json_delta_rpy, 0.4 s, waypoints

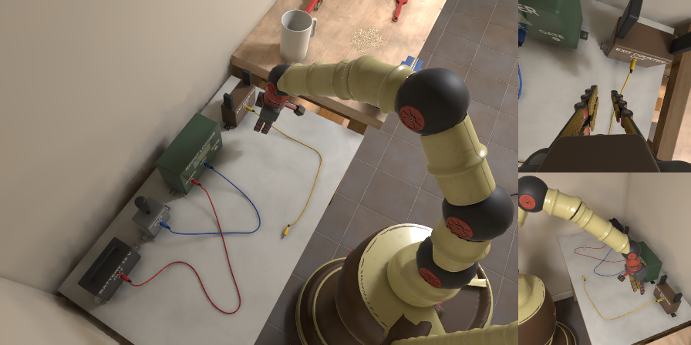R 669 -97 102, 26 -4 -97, 42 -89 15, 27. Base. Camera 235 444 1087, 29 -36 -89, -76 -65 1

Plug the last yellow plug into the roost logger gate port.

{"arm": {"position": {"x": -118.3, "y": 86.7, "z": 0.1}, "rotation": {"roll": -9.1, "pitch": -7.9, "yaw": 25.1}}, "base": {"forward": -0.1, "left": 0.0, "turn_left": 0.0}}
